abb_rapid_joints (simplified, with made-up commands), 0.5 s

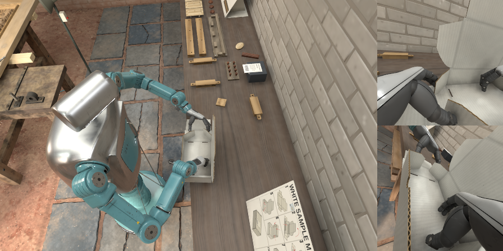R joints 39 28 -56 109 30 -67 21, 446 -50 857, 1 1 -100, 76 65 1, 62, tips 15 9 124, 21 86 125, 4 86 125. L joints 17 49 -34 105 68 -29 38, 464 161 878, -1 -76 -64, -100 1 0, 82, tips 15 0 124, 21 -97 125, 4 -96 125. Torso joints 337. Base. Camera 443 -566 2058, -2 55 -83, 100 -5 -6
T_ROB_R: MoveAbsJ [38.9,28.0,-56.5,108.9,30.4,-67.0,21.4], v10, fine, tool0;
T_ROB_R: g_MoveTo 62.4;
T_ROB_R: Set_thumb [14.9,8.6,123.7];
T_ROB_R: Set_index [20.9,86.3,125.3];
T_ROB_R: Set_middle [4.2,85.7,124.8];
T_ROB_L: MoveAbsJ [17.0,48.9,-34.3,105.3,68.0,-28.8,37.5], v10, fine, tool0;
T_ROB_L: g_MoveTo 81.9;
T_ROB_L: Set_thumb [14.6,0.5,124.0];
T_ROB_L: Set_index [20.9,-96.7,124.9];
T_ROB_L: Set_middle [4.3,-96.3,125.3];
Set_torso [336.5];
Set_base [0.0,0.0,0.0];

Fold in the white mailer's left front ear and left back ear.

T_ROB_R: MoveAbsJ [38.0,28.3,-56.8,108.1,30.0,-65.8,21.1], v20, fine, tool0;
T_ROB_R: g_MoveTo 64.3;
T_ROB_R: Set_thumb [14.9,7.4,124.0];
T_ROB_R: Set_index [20.9,86.8,125.3];
T_ROB_R: Set_middle [4.1,87.2,125.6];
T_ROB_L: MoveAbsJ [26.5,46.0,-40.1,97.2,91.2,-38.0,10.9], v80, fine, tool0;
T_ROB_L: g_MoveTo 83.7;
T_ROB_L: Set_thumb [16.1,2.0,124.5];
T_ROB_L: Set_index [21.0,-96.1,125.0];
T_ROB_L: Set_middle [4.3,-96.5,125.3];
Set_base [0.1,0.0,0.0];
